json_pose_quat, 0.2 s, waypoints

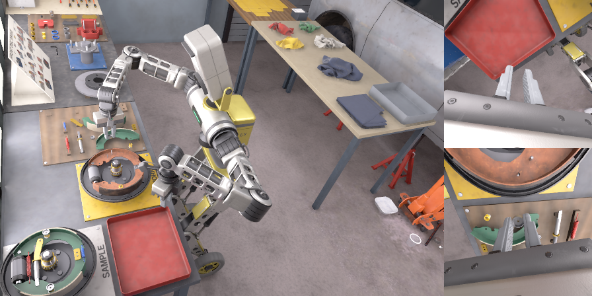R 442 -119 131, 0 1 -100, 99 17 0, 19. L 329 342 234, 0 0 -100, -76 -65 0, 19. Base. Camera 572 998 1165, -38 -62 -68, -91 36 18
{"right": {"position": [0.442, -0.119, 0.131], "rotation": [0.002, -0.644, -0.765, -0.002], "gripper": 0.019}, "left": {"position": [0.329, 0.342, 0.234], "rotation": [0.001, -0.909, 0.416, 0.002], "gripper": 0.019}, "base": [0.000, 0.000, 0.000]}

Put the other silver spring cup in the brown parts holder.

{"right": {"position": [0.442, -0.171, 0.117], "rotation": [0.002, -0.644, -0.765, 0.000], "gripper": 0.000}}
